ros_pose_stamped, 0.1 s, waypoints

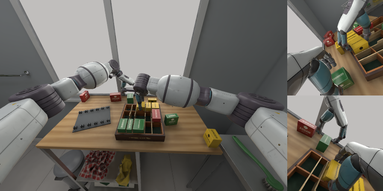R 781 45 996, 1 0 -100, 100 1 1, 62, tips 20 16 153, 30 98 155, 6 99 155. L 917 144 1007, 1 0 -100, -11 99 0, 71, tips 22 -12 153, 30 -104 155, 5 -104 154. Base. Head 2 32. Camera 222 3 1424, 85 3 -53, 3 -100 0
right_pose: {position: {x: 0.7810, y: 0.0449, z: 0.9959}, orientation: {x: 0.704, y: 0.710, z: 0.002, w: 0.003}}
right_gripper: {position: 0.0619}
right_thumb: {thumb_x: 0.0203, thumb_y: 0.0163, thumb_z: 0.1530}
right_index: {index_x: 0.0298, index_y: 0.0984, index_z: 0.1546}
right_middle: {middle_x: 0.0058, middle_y: 0.0988, middle_z: 0.1547}
left_pose: {position: {x: 0.9170, y: 0.1438, z: 1.0074}, orientation: {x: -0.056, y: 0.998, z: 0.001, w: 0.004}}
left_gripper: {position: 0.0711}
left_thumb: {thumb_x: 0.0216, thumb_y: -0.0125, thumb_z: 0.1532}
left_index: {index_x: 0.0299, index_y: -0.1040, index_z: 0.1547}
left_middle: {middle_x: 0.0054, middle_y: -0.1040, middle_z: 0.1544}
base: {forward: 0.0000, left: 0.0000, turn_left: 0.000}
head: {pan: 0.034, tilt: 0.560}

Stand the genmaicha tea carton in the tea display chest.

right_pose: {position: {x: 0.7811, y: 0.0447, z: 0.9966}, orientation: {x: 0.700, y: 0.714, z: -0.001, w: -0.001}}
right_gripper: {position: 0.0477}
right_thumb: {thumb_x: 0.0212, thumb_y: 0.0332, thumb_z: 0.1511}
right_index: {index_x: 0.0301, index_y: 0.0874, index_z: 0.1533}
right_middle: {middle_x: 0.0060, middle_y: 0.0916, middle_z: 0.1534}
left_pose: {position: {x: 0.9170, y: 0.1438, z: 0.9914}, orientation: {x: -0.059, y: 0.998, z: 0.002, w: 0.004}}
left_gripper: {position: 0.0630}
left_thumb: {thumb_x: 0.0216, thumb_y: -0.0159, thumb_z: 0.1532}
left_index: {index_x: 0.0299, index_y: -0.1001, index_z: 0.1547}
left_middle: {middle_x: 0.0059, middle_y: -0.1015, middle_z: 0.1544}
base: {forward: 0.0004, left: -0.0004, turn_left: 0.001}
head: {pan: 0.023, tilt: 0.564}
